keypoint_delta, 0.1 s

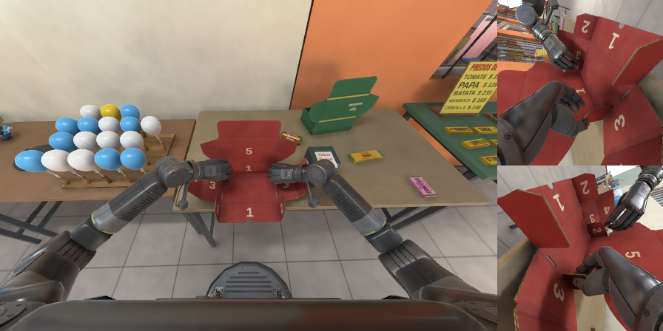R 120 590 404, -1 84 55, -100 0 -2, 0, tips 15 41 124, 22 52 126, 4 53 124, -12 53 121, -28 52 109. L -115 538 393, -1 78 62, -100 0 -2, 25, tips 15 -26 124, 21 -67 125, 4 -67 125, -13 -67 122, -27 -69 110. Base. Head 0 50. Camera 633, 0 78 63, 100 0 0

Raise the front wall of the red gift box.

R500504501501500499501500499t505529486i498481491m501495498r501497499l501499500 L500475474495499500504499500t500501500i500500500m500499500r500499500l500499500 B500500500 E500499
